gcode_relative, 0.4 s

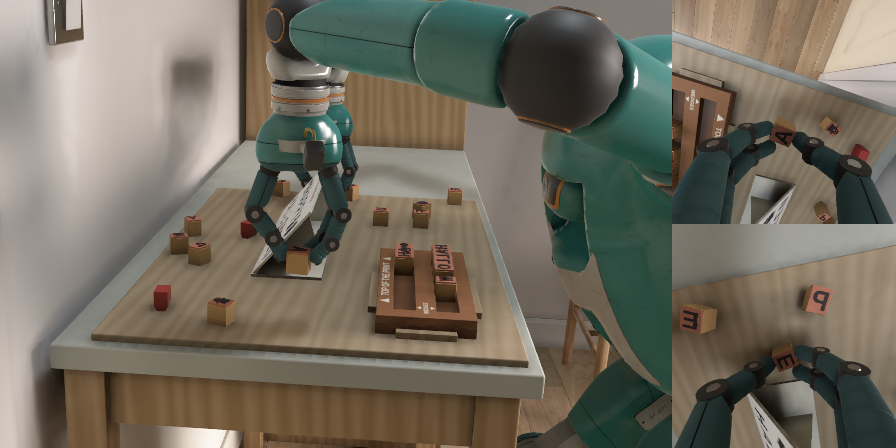R 454 -290 37, 0 0 -100, -96 28 1, 18, tips 0 -17 145, 12 19 147, -12 16 146. L 518 209 98, 0 -1 -100, 99 11 0, 17, tips 0 17 145, 12 -19 147, -12 -16 146. Base. Camera 559 1097 382, -9 -96 -28, -100 8 3

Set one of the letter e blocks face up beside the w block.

T1 G91 G1 X-0.2 Y0.2 Z18.5 A0.0 B0.0 C0.0 S2.7
T1 M100 (index) 0.0 -1.0 -0.1
T2 G91 G1 X12.8 Y30.1 Z-9.2 A-0.1 B0.1 C4.8 S2.7
